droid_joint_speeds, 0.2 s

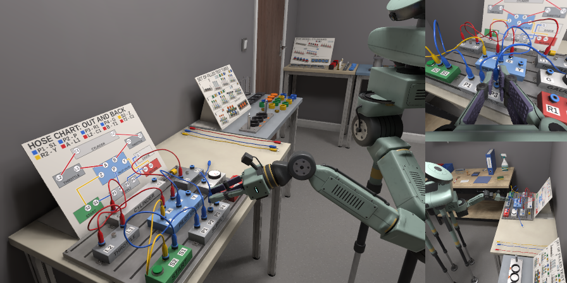R joints -98 61 78 132 -54 -56 161, 738 179 103, 89 -12 -43, -14 -99 -1, 11. Torso joints 602. Base. Camera 743 890 579, 0 -92 -40, -100 1 -3

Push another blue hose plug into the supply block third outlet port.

[0.00, 0.00, 0.00, 0.00, 0.00, 0.00, 0.00, 1.00, 0.000, 0.000, 0.000, 0.00]
